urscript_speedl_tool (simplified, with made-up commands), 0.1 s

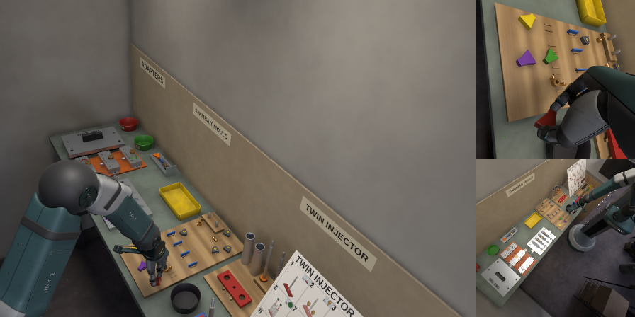R -136 990 751, 2 95 -31, 25 29 92, 14, tips 15 28 125, 15 69 125, 6 44 63. Base. Camera 1069, 7 57 82, 99 -12 0

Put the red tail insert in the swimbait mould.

speedl(in_tool([-0.024, -0.022, -0.012, -0.66, 0.91, 1.33]), a=5)
rq_move(254)
set_thumb([0.000, 0.000, 0.000])
set_index([0.000, 0.000, 0.000])
set_middle([0.000, 0.000, 0.000])
set_base([0.000, 0.000, 0.00])
